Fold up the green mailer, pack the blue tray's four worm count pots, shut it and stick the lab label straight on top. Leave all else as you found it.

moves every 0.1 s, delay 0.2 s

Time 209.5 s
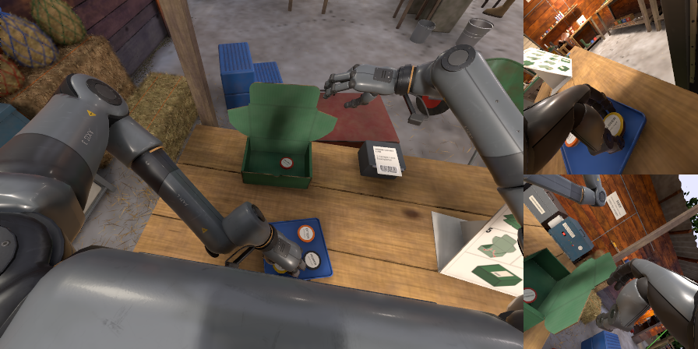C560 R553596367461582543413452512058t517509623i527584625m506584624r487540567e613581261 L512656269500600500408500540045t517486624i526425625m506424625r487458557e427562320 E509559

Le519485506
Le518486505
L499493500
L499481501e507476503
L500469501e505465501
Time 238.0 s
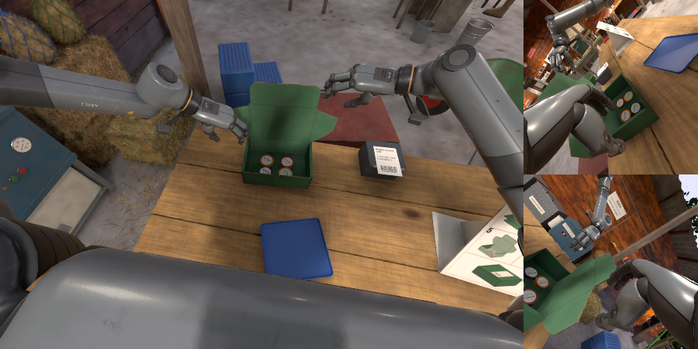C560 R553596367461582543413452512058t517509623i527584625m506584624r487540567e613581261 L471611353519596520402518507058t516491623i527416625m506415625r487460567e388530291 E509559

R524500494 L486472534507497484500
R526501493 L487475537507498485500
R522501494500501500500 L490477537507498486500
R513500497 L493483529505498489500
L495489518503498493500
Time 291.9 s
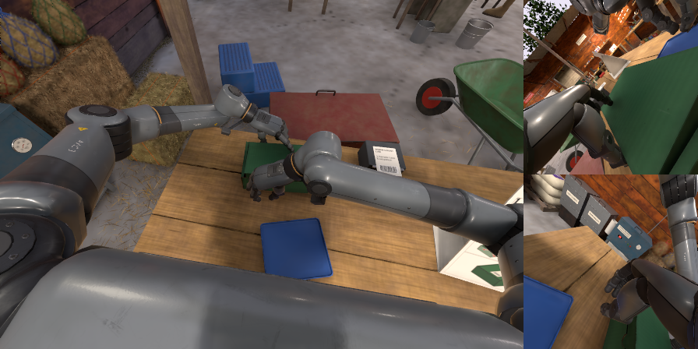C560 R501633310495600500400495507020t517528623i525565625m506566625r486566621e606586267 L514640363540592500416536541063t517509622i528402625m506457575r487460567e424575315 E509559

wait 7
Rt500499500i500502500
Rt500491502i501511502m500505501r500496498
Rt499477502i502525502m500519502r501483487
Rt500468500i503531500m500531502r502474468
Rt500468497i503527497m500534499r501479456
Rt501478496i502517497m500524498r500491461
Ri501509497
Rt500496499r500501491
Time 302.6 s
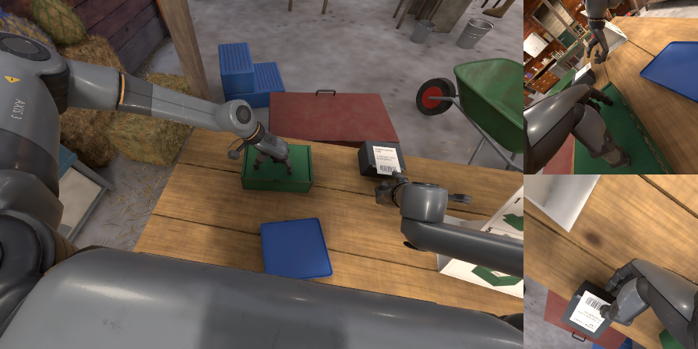C560 R599637324532531590495595469027t517525623i525568625m506568624r487540566e626551232 L509638337501600500400501509062t518509622i528403626m506457575r487460567e414547317 E509559

R507511510t500504500i500498500m500499500 L493473510499500501500t499494502i500500499
R507509510t500502500 L487471518498500501500t499495500i501496497
R505505511t500503500i500499500 L480478526498499501500t499491499i500497497
R504502511t500500501i500499500m500499500 L475486532497499500500
R504501511t500502500i500499500 L473491533496500500500t500490500i500505499
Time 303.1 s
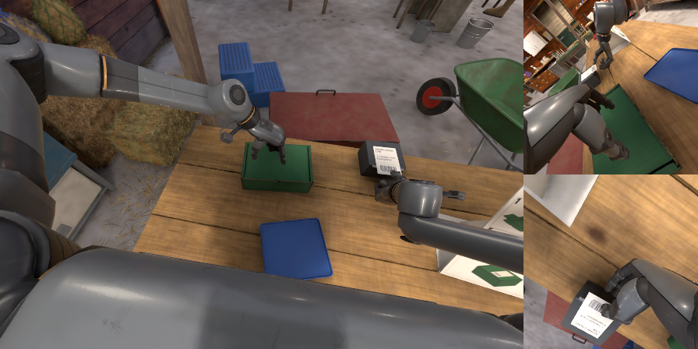C560 R602642330532531590495595469023t517528623i525567625m506567624r487540566e626556235 L502625346500600498400500508046t517496624i527410626m506457575r487460567e410540314 E509559

R503501511t500501500i500498500m500499500 L476493531497500500500t500489500i499510500
R502500507t500505500i500496500m500496500 L483495523498499500500t500489500i499511500
Ri500496500m500496500 L489496514t500491500i499510500
Rt500504500i500495500m500496500 L495498506t500493500i499511500
Rt500505500i500495500m500496500 Lt500494500i500506500
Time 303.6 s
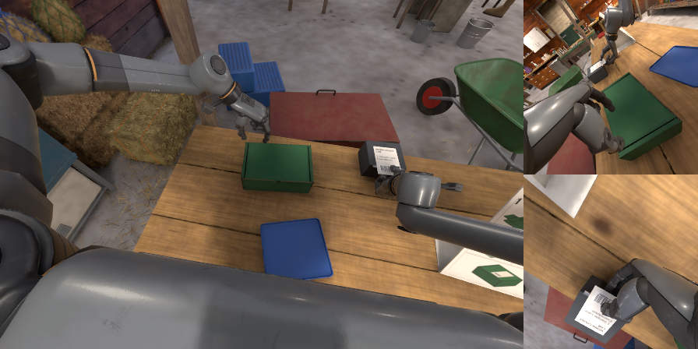C560 R604642333532531590495595469016t517531624i525563625m506564624r487540566e626557237 L492622358500600493400501507027t517483624i526421625m506457575r487460567e408543313 E509559

Rt500505500i500495500m500496500 Lt500499500i500506500
Rt500505500i500495500m500496500 L500500500t500498500
Rt500505500i500495500m500495500 Lt500498499i499506499
Rt500505500i500495500m500495500 Lt500498500i500501500
Rt500502500i500495500m500495500
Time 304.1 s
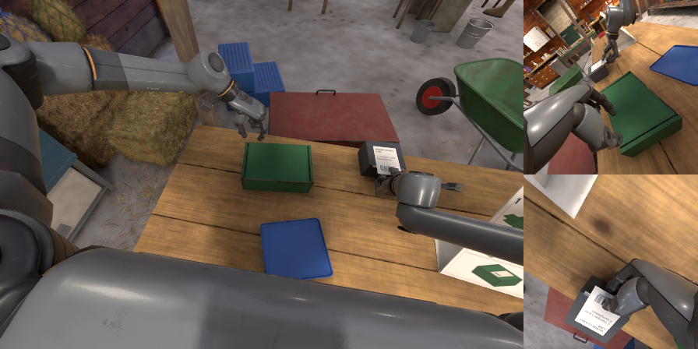C560 R604642333532531590495595469002t517538624i524555625m506557624r487540566e626557237 L492622359500600493400500507016t517477623i525432625m506457575r487460567e408543313 E509559

Rt500499500m500495500 Li500498500
Rt500504499i500498499m500500499
Rt501509497i500497498m500499499r500500498
R500499500t501514495i500496498m500498498r500500497 L501500501
R500493500t501512496 L508500503
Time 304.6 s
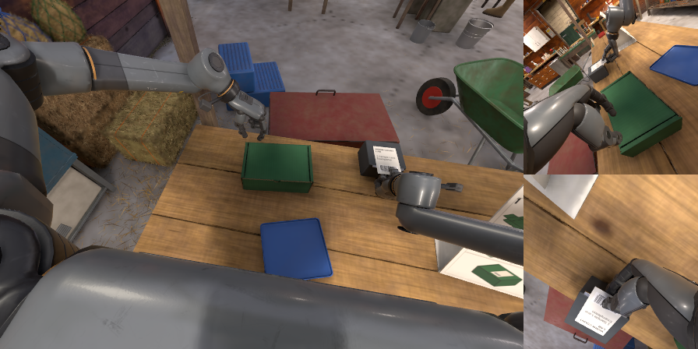C560 R604642333532531590495595469000t517540624i524554625m506554624r487540565e626557237 L492622359500600493400500507017t517477624i526430625m506457575r487460567e408543313 E509559

R500487500i499494497r500500497 L517500506
R500482500m500496498r500500497 L524499509
R499478499i500494498 L527499511
R499472500r500500497 L523499509500501500500
R495470501 L516499506
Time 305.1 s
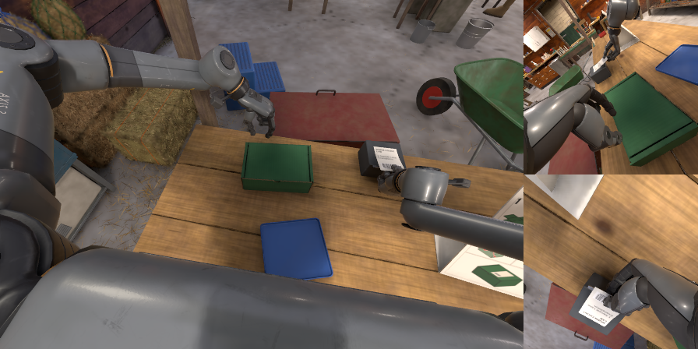C560 R603633333532531590495595469000t517541623i524554624m506554624r487540561e626552235 L503622363500600493400500507017t517477624i526430625m506457575r487460567e417544317 E509559

R480474501 L508499503
R465480501500499500500r500501498
R454488502e499515522 L498500500
R449495502500499500500e496523529
R447498502r500501499
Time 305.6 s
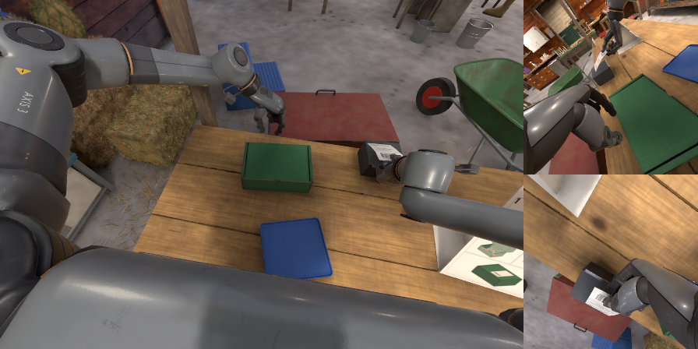C560 R590623334531531590495595469000t517541623i524553625m506554624r487541558e626550239 L506622364500600493400500508017t517477624i526430625m506457575r487460567e421545319 E509559

R447498501500499500500 L501500500
R447498501500498500500 L501500500
R447497501
R447497501500499500500
R447498502500498500500
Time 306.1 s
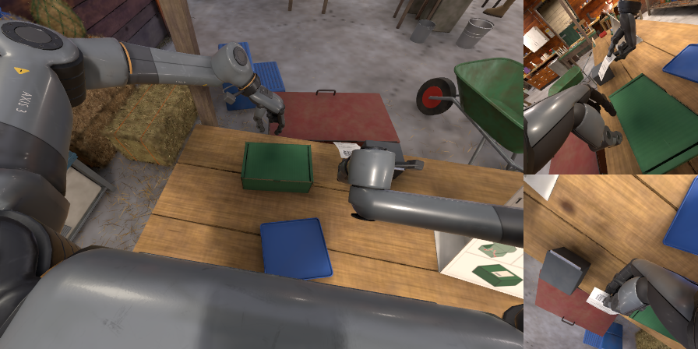C560 R561621335529531591496595469000t517541623i524553625m506554624r487542557e619567258 L506621364500600493400500508017t517477624i526430625m506457575r487460567e421545319 E509559

R446498501
R447498501500499501500
R447497501500499501500
R449498501500498500500
R458498501
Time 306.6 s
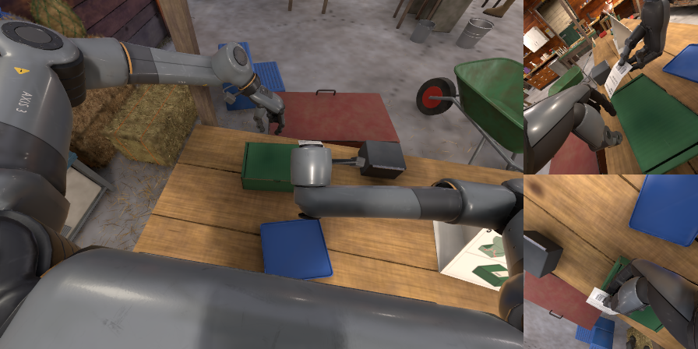C560 R532620336527531591497595469000t517541623i524553625m506554624r487542557e600580279 L506621364500600493400500508017t517477624i526430625m506457575r487460567e421545319 E509559

R471499500
R481499500
R488499500500499501500
R494500500
hold
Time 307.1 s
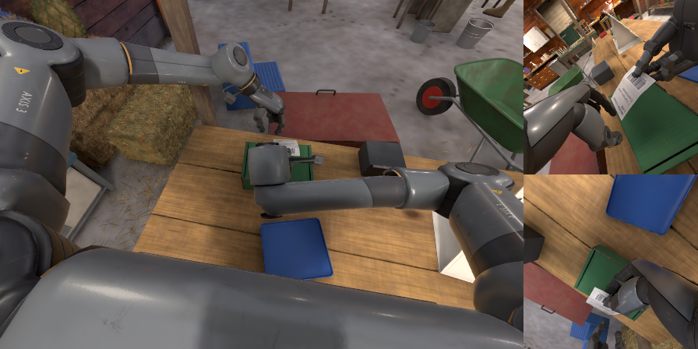C560 R516619336525531592497595468000t517541623i524553625m506554624r487542557e587583287 L506621364500600493400500508017t517477624i526430625m506457575r487460567e421545319 E509559

hold
hold
R501509499 L508503498
R502518499 L516507496
R502521499 L522511494
R501519499 L525512494
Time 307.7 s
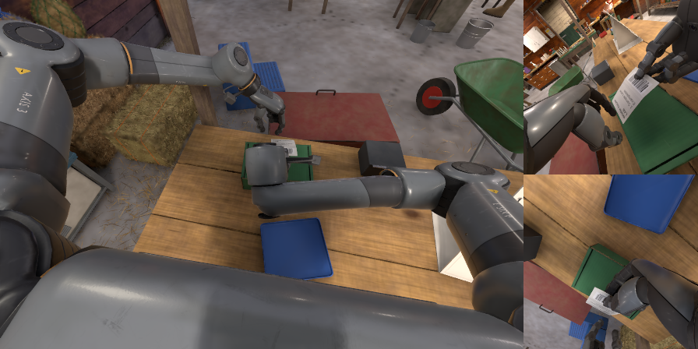C560 R516622336525531592497595468000t517541623i524553625m506554624r487542557e587584286 L508622364500600493400500508017t517477624i526430625m506457575r487460567e423546320 E509559

R500516498500499500500t502509497r500501499 L522511495500499500500
R500514498 L515507496
R499513498 L507503498
R499512498
R500508499 L499500500
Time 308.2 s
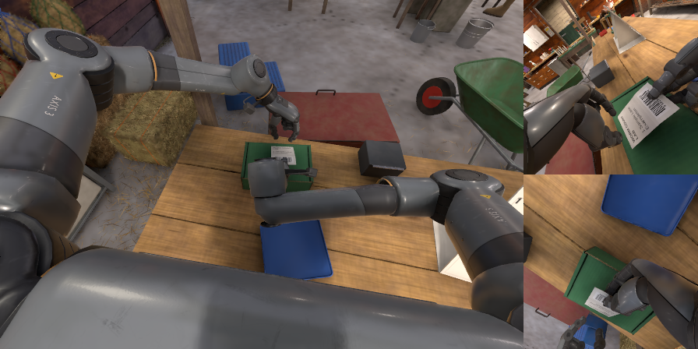C560 R516632336524531592498595469000t517541623i524553625m506554624r486543556e587587285 L518628361500600493400500507017t517477624i526430625m506457575r487460567e429549322 E509559

hold
hold
hold
hold
Rm500500499
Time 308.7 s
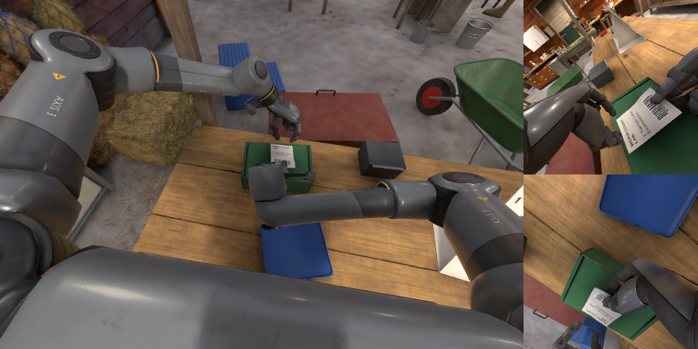C560 R516634336524531592497595468000t517540624i524554625m506551623r486543556e587587285 L518628361500600493400500507017t517477624i526430625m506457575r487460567e429549322 E509559

L500500501
hold
L500501501
hold
hold
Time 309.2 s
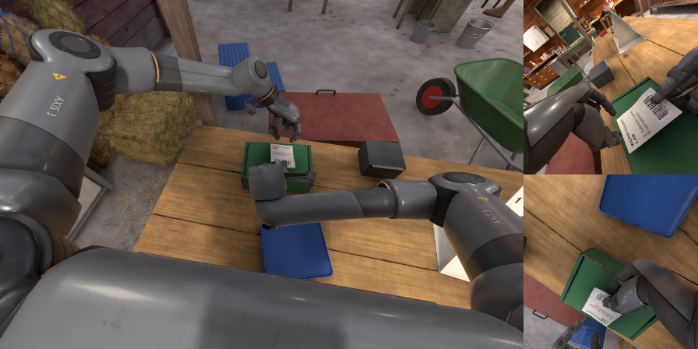C560 R516634336524532592497595468000t517540624i524554625m506551623r486543556e587587285 L518628361500600493400500507017t517477624i526430625m506457575r487460567e429549322 E509559

R500502499501501499500
R500501497501502499500 L500501500
R500500497500503500500 L499506494
R501499497500503500500 L499511488
L499514486
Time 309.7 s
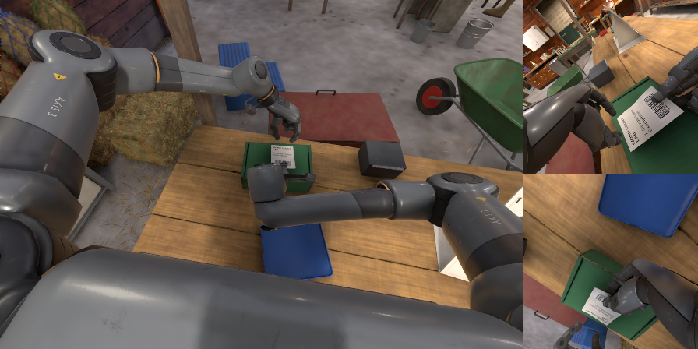C560 R516633334527532591496595468000t517540624i524553625m506553623r486543556e586588284 L518630359500600493400500507017t517477624i526430625m506457575r487460567e429549321 E509559

L499514486
L500513490
L500511495
L500511498
L500510500
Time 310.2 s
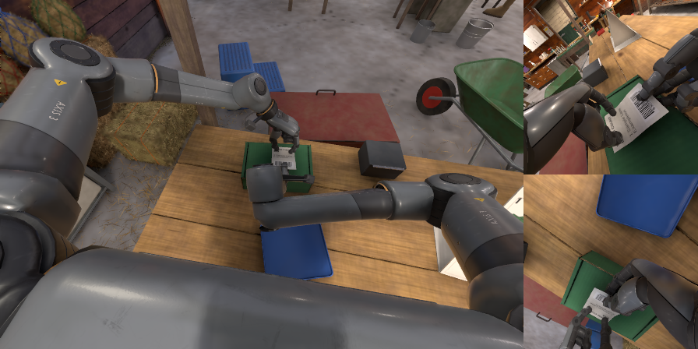C560 R517633334528531591496595468000t517541623i524553625m506554623r486543556e586588284 L518636354500600493400500507017t517477624i526430625m506457575r487460567e427552321 E509559

hold
L499510500
hold
hold
R500498501t501507498i500495498 Lt499499500
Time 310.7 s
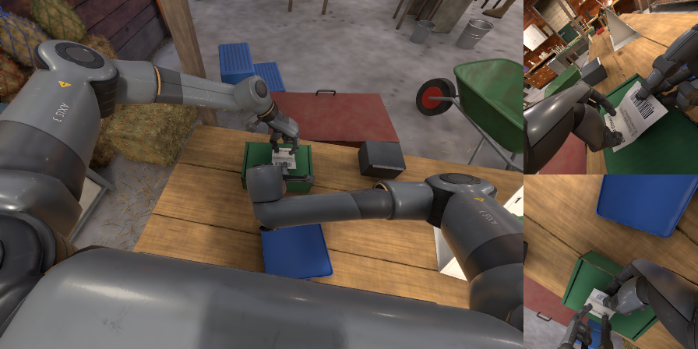C559 R517633334528531591496595469000t517541623i524553625m506554624r486543556e586588285 L518636355499600493400500507017t517478624i526430625m506457575r487460567e428552322 E509559

R500496501t500502499i500498499m500499499
Rt500499500i500501500m500501500
R500497500t500499500i500501500m500501500
R500492500t500498500i500502500m500502500
R500486501t500497500i500502500m500502500
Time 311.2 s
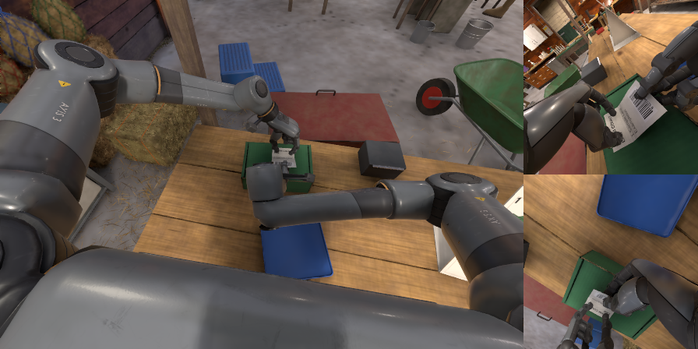C559 R517632335528531591496595469000t517540624i524555625m506557624r486543556e586588285 L518636355499600493400500507018t517478624i526430625m506457575r487460567e428552322 E509559

R501482502t500493500i501506500m500504499r500499502
R501481501t500489500i501512499m500509498r500499505 Lt498498500
R501480500i501510498m500508497r500499505
R500478499i501505497m500503496r500499505
R500478498i500499498m500497496r500499505
